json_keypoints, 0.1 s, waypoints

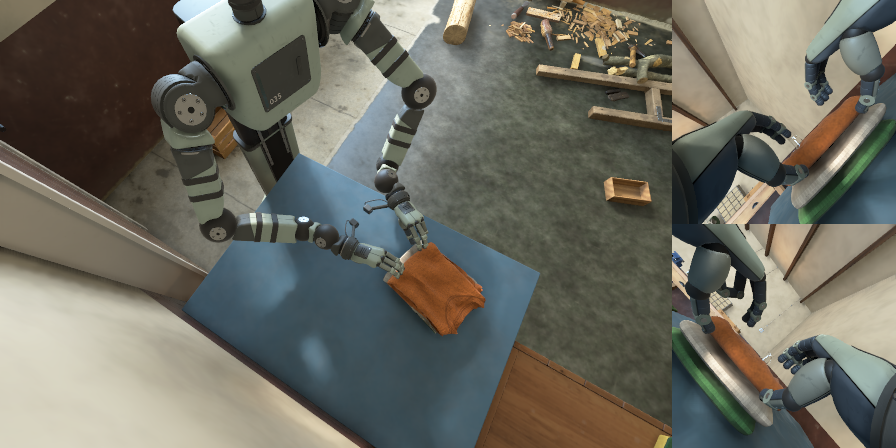R 573 -60 908, 76 25 -60, 56 20 80, 42, tips 13 12 104, 17 67 105, 4 67 105, -10 68 102. L 569 36 910, 77 -25 -58, -56 17 -81, 42, tips 13 -12 105, 20 -67 106, 5 -67 106, -8 -34 56. Base. Camera 645 -289 1748, -30 23 -93, 68 73 -5
{"right": {"points": [481.2, -90.7, 979.3, 555.2, -66.6, 882.8, 590.2, -54.0, 932.9], "thumb": [12.7, 11.9, 104.3], "index": [17.3, 67.1, 105.3], "middle": [3.7, 66.9, 105.3], "ring": [-10.1, 67.7, 101.8]}, "left": {"points": [476.1, 65.3, 979.6, 551.5, 40.8, 884.3, 586.4, 30.3, 935.0], "thumb": [12.8, -12.1, 104.5], "index": [19.7, -66.9, 105.6], "middle": [5.0, -67.3, 105.7], "ring": [-8.5, -33.7, 55.5]}, "base": [0.0, 0.0, 0.000]}

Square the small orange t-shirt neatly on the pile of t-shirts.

{"right": {"points": [483.8, -90.6, 977.8, 557.5, -66.7, 880.9, 592.9, -53.9, 931.7], "thumb": [12.5, 11.3, 104.3], "index": [17.3, 67.8, 105.3], "middle": [3.7, 66.7, 105.3], "ring": [-10.1, 67.5, 101.8]}, "left": {"points": [478.7, 65.4, 977.2, 554.2, 40.9, 881.9, 588.9, 30.4, 932.6], "thumb": [12.7, -12.4, 104.5], "index": [19.7, -67.5, 105.6], "middle": [5.0, -66.6, 105.0], "ring": [-8.5, -33.6, 55.8]}, "base": [-0.3, 0.1, -0.001]}
